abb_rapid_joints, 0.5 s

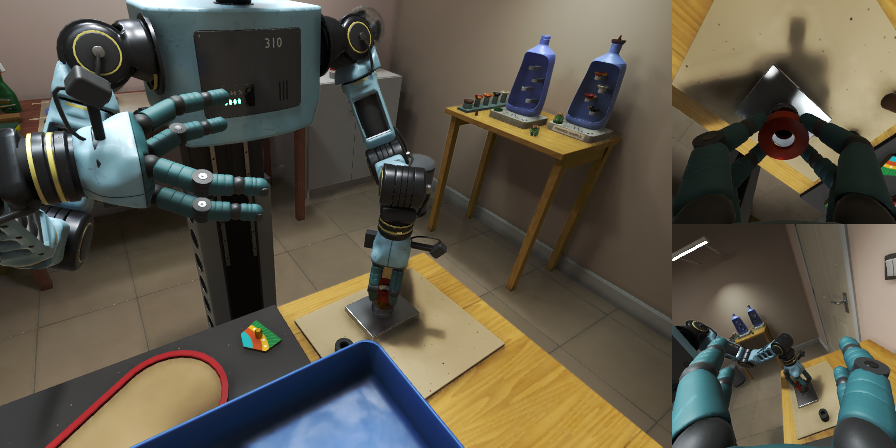R joints 19 27 15 113 113 -90 68, 430 -173 1221, 12 99 -7, 92 -13 -37, 112, tips 19 -66 131, 19 66 131, -19 66 131, -19 -66 131. L joints 21 15 -36 105 27 -112 172, 414 104 879, 0 0 -100, 63 -77 0, 32, tips 19 23 130, 19 -25 131, -19 -25 131, -19 24 131. Torso joints 764. Base. Camera 786 -304 1381, -66 50 -55, 58 81 5
T_ROB_R: MoveAbsJ [19.4,27.1,14.7,113.1,112.9,-90.0,68.1], vmax, fine, tool0;
T_ROB_R: g_MoveTo 111.7;
T_ROB_R: Set_thumb [18.6,-65.9,131.2];
T_ROB_R: Set_index [18.6,65.7,131.2];
T_ROB_R: Set_middle [-18.6,65.7,131.2];
T_ROB_R: Set_ring [-18.6,-65.7,131.2];
T_ROB_L: MoveAbsJ [21.1,15.2,-36.4,105.2,26.5,-112.0,171.6], vmax, fine, tool0;
T_ROB_L: g_MoveTo 32.0;
T_ROB_L: Set_thumb [19.3,23.3,129.8];
T_ROB_L: Set_index [18.6,-24.9,130.6];
T_ROB_L: Set_middle [-18.6,-25.0,130.6];
T_ROB_L: Set_ring [-18.6,24.0,130.6];
Set_torso [764.1];
Set_base [0.0,0.0,0.0];

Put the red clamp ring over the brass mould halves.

T_ROB_L: MoveAbsJ [19.7,15.4,-37.1,103.1,25.3,-108.5,170.8], vmax, fine, tool0;
T_ROB_L: g_MoveTo 17.0;
T_ROB_L: Set_thumb [17.8,5.1,123.7];
T_ROB_L: Set_index [20.6,6.1,116.6];
T_ROB_L: Set_middle [-16.6,6.0,116.6];
T_ROB_L: Set_ring [-16.6,-5.9,116.7];
